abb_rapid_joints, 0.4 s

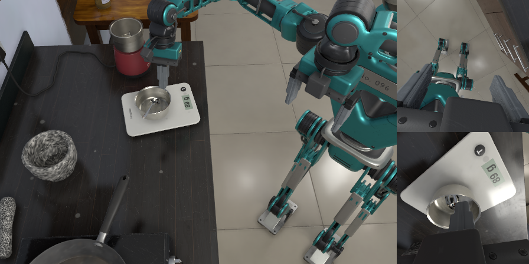R joints 70 99 -60 102 -79 86 -25, 361 -500 97, 22 13 -97, -50 87 0, 0. L joints 139 0 -97 74 -41 98 -106, 340 -68 305, 0 0 -100, 0 -100 0, 94. Torso joints 172. Camera 819 71 842, -43 -41 -81, -68 73 -1
T_ROB_R: MoveAbsJ [70.3,99.1,-60.4,102.2,-78.5,85.8,-25.5], vmax, fine, tool0;
T_ROB_R: g_MoveTo 0.0;
T_ROB_L: MoveAbsJ [139.5,0.3,-97.1,74.4,-40.6,97.6,-105.7], vmax, fine, tool0;
T_ROB_L: g_MoveTo 94.0;
Set_torso [172.1];

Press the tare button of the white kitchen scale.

T_ROB_R: MoveAbsJ [67.0,103.4,-59.9,111.2,-81.9,94.0,-20.6], vmax, fine, tool0;
T_ROB_R: g_MoveTo 0.2;
